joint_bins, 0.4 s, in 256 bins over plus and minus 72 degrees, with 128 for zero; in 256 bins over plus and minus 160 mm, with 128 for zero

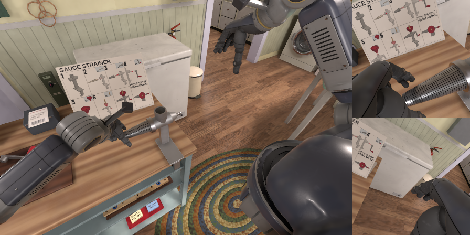R joints 84 93 -44 98 85 -95 27, 423 -407 380, 12 7 -99, 97 -23 10, 96, tips 15 -12 123, 21 106 124, 4 106 125, -13 107 122, -28 104 102. L joints 15 67 -73 99 38 -83 81, 490 -58 152, -1 -34 -94, -100 0 1, 61, tips 15 -12 128, 23 -90 128, 5 -86 127, -10 -40 94, -22 -43 93. Torso joints 557. Base. Camera 94 -34 601, 61 -36 -71, -51 -86 0

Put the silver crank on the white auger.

128 128 128 128 128 128 128 255 128 128 128 128 128 128 128 128 128 128 128 128 128 128 128 128 128 128 128 128 128 128 255 128 134 126 129 123 126 129 122 127 128 127 119 127 128 115 128 128 128 128
